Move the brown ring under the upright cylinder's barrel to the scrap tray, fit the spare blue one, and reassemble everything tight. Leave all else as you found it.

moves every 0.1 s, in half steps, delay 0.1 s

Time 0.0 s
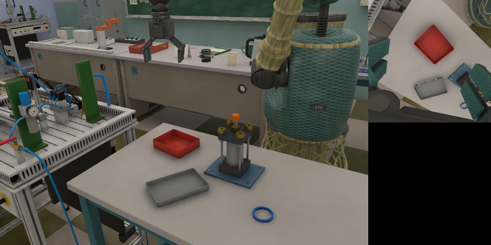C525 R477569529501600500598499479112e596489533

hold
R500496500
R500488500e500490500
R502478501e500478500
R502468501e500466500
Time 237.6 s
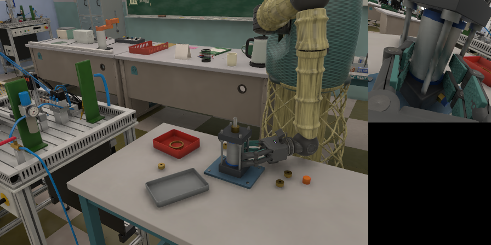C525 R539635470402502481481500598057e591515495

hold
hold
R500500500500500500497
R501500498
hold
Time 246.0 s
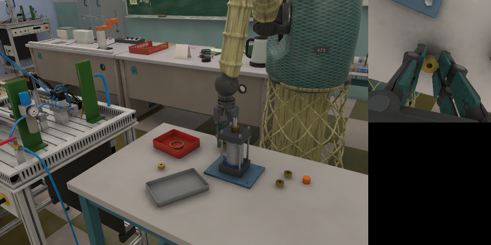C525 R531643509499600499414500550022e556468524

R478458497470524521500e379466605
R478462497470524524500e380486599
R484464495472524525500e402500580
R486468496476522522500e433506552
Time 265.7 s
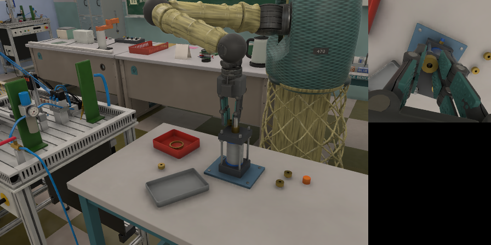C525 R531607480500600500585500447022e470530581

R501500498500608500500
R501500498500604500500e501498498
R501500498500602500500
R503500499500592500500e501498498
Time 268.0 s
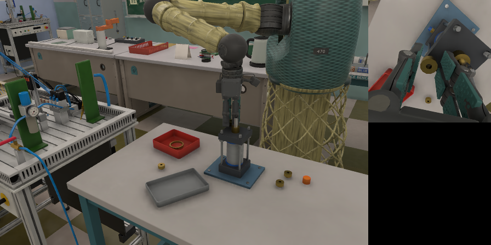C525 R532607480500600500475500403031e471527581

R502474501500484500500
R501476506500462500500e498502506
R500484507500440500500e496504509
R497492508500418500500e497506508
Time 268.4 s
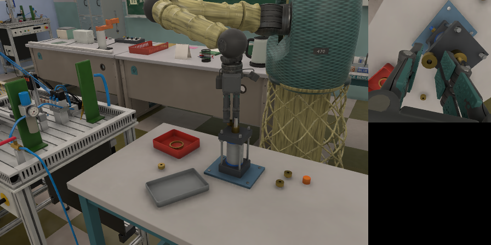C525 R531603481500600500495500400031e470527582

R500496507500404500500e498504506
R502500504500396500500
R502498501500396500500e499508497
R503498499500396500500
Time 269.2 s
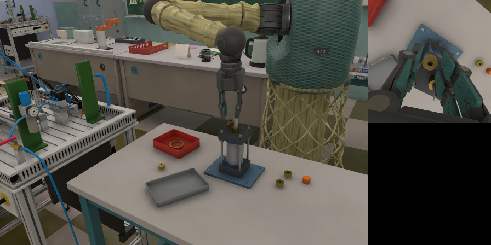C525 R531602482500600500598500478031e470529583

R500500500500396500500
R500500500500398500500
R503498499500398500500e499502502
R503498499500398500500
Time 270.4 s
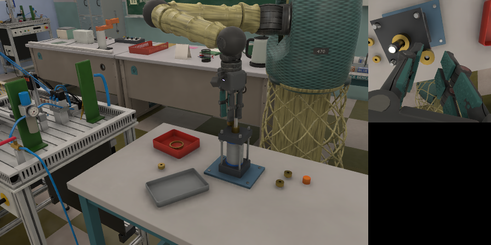C525 R531602481500600500449500586031e469532583

R502498497498398499500
R502500494500398500500
R503502492500396500500e502502494
R504508493500400500500e501512491
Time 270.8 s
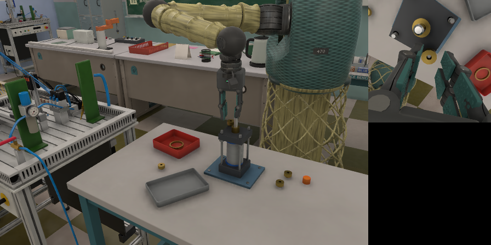C525 R531602481500600500403500524031e470532582

R502516497500420500500
R501524498500448500500
R501520498500474500500
R503510499498492499479
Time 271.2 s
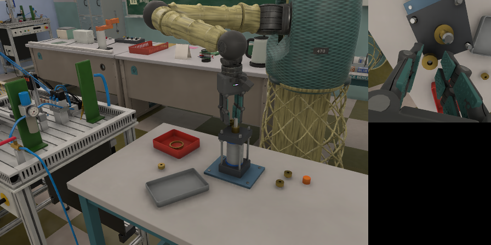C525 R531606480500600501406500466031e470533581

hold
R502500501500500500500
hold
R502498501
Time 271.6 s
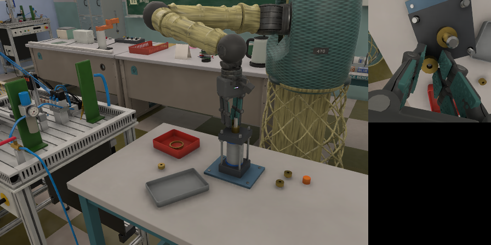C525 R531607480500600500407500462022e470534581

hold
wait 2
R502498501500530500500
R502498501500562500500e502502497
R502498501502582501500
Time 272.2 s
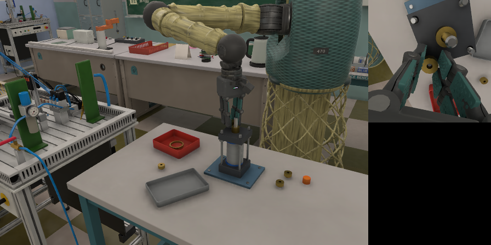C525 R531607480501600500404500471022e470534581

R502498501502594501500e500496500
R502498501502600501500
R502498501502602501500e500498500
R503498499502600501500
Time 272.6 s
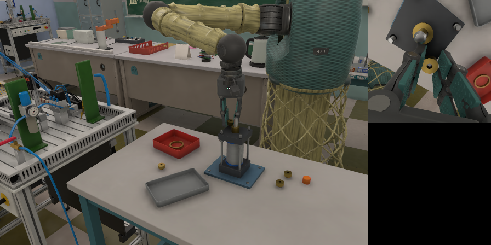C525 R531607480501600500407501537022e470533581

R501498498502608501500e502502494
R501498498502604501500
R501498498502602501500
R501498498502602501500e501494498
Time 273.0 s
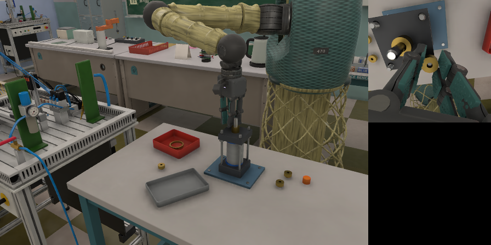C525 R531607480501600499467501594022e470533581

R501498498502600501500
R501498498502600501500e501496498
R501498498502602501500
R501498498502602501500e502500494
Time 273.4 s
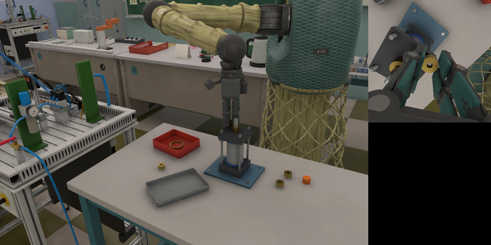C525 R531607480500600499533501594022e470532581

R503498499503602499500
R503498499501610498500
R503498499500606500500e501498498
R503498499500602500500
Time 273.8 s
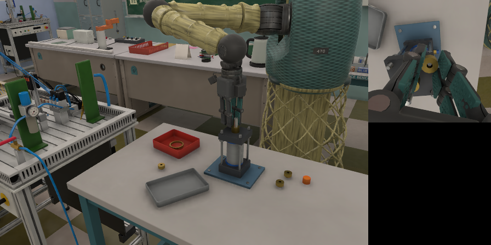C525 R531607480500600500589500546022e470531581

R503498499500600500500
R503498499500602500500e501498498
R503498499500602500500
R503498499500600500500e500500500
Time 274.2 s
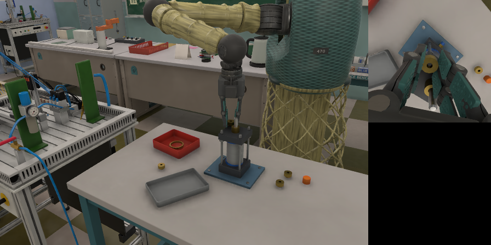C525 R531607480500600500593500462022e470530581

R503498499500602500500
R503498499501604498500
R503498499500602500500e501498498
R503498499500600500500
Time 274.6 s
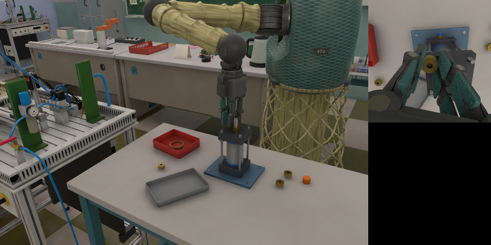C525 R531607480500600500541500409022e470530581

R503498499500592500500e500498500
R503498499500578500500
R503498499500552500500
hold
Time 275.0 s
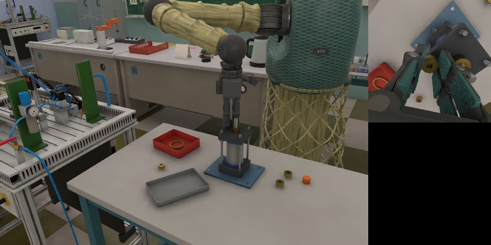C525 R531607480500600500479500402022e471529581

hold
hold
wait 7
R503498499501500498510
R503498499501500498509
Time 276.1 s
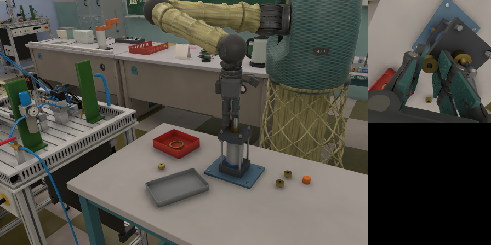C525 R531607480500600500475500403022e471529581

hold
hold
R500494500500498500500
R500482500500492500500
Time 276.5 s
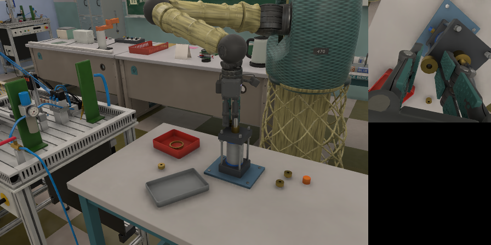C525 R532607480500600500474500403031e471529581

R502474501500480500500e497496508
R501478506500458500500e497502508
R500488507500436500500e497504508
R500494507500416500500e496502509
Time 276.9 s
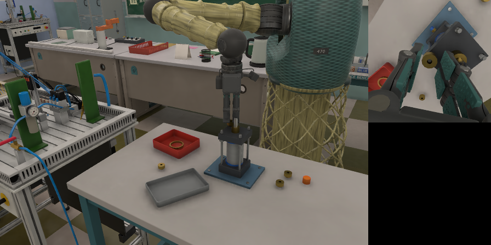C525 R531603480500600500491500400031e470528582

R500496507500404500500
R501498506500400500500e498506503
R502500501500400500500
R500502500500398500500e500504500
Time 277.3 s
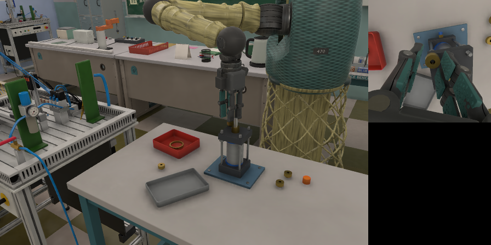C525 R531602482500600500557500418031e470529583

R500500500500398500500
R502498501500400500500e499510497
R503498499500400500500
R503500499500400500500
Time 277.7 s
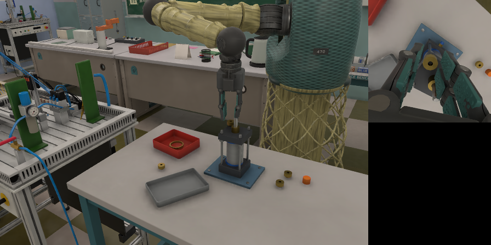C525 R531602482500600500598500480031e470530583

R500500500500400500500e499504502
R502498501498398499500
R501500498498398499500e500506500
R503498495500398500500
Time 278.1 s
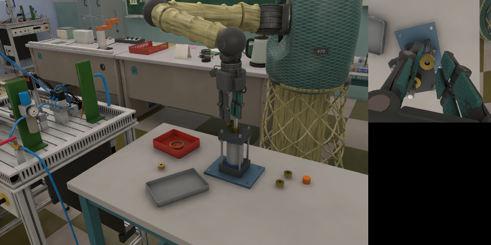C525 R531602482500600500585500553031e470531583

R502502494500400500500e501502496
R503504492500400500500
R502510494500406500500e501512491
R503518495500428500500
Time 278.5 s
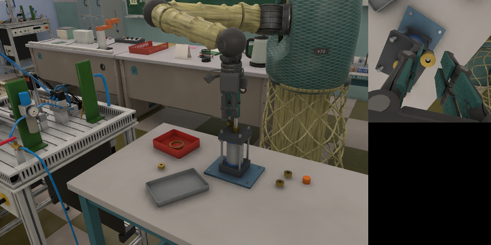C525 R531603481500600500525499597031e470531582

R501524498498456499500
R502516501498480499500
R502508501500496500479
hold
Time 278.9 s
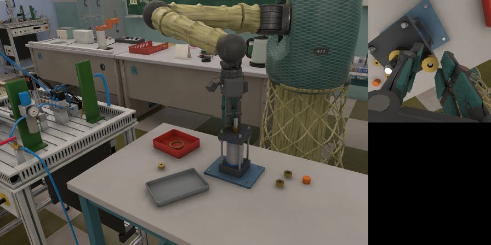C525 R531607480501600500487500599031e470533581

hold
hold
hold
hold
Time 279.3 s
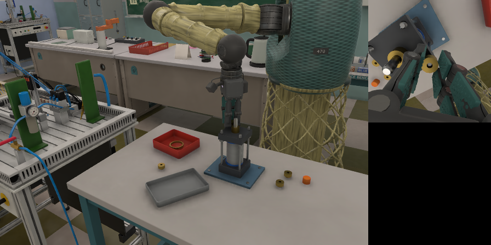C525 R531607480500600500488500599022e470533581

R503500499499528502500
R503500499499558502500
R503500499499582502500e500500500
R503500499499598502500
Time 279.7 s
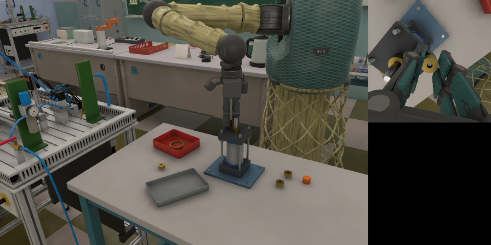C525 R531607480500600500516500599022e470533581

R503498499500604500500e500500500
R503498499500604500500
R503498499500610500500e501498498
R503498499502610501500
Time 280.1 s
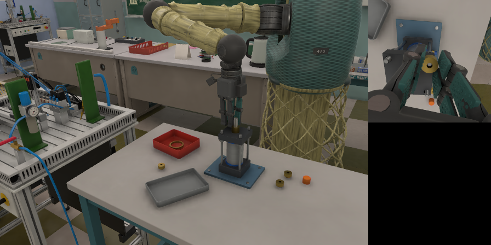C525 R531607480501600500580500560022e470532581

R503498499502606501500e500496500
R503498499502604501500
R503498499502602501500e501496498
R503498499502602501500
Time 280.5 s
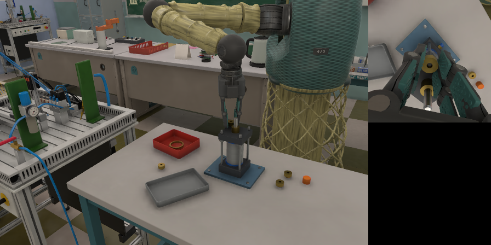C525 R531607480500600499597499476022e470531581

R503498499502606501500e502500494
R503498499502606501500
R503498499503614499500
R503498499503614499500e501496498
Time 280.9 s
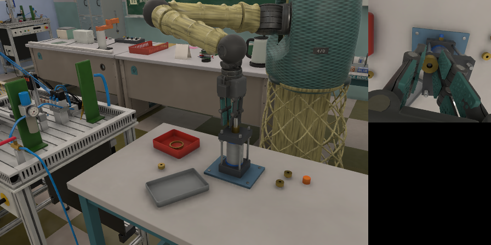C525 R531607480500600499563500422022e470531581

R503498499500612500500
R503498499500602500500e501498498
R503498499500592500500
R503498499500566500500
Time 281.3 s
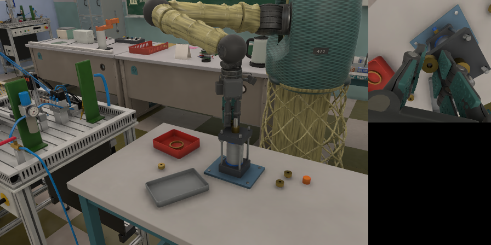C525 R531607480500600500497500400022e470530581

R503498499500538500500
hold
hold
hold
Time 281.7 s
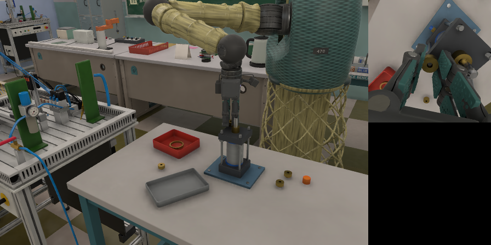C525 R531607480500600500478500402022e470529581

hold
hold
hold
hold
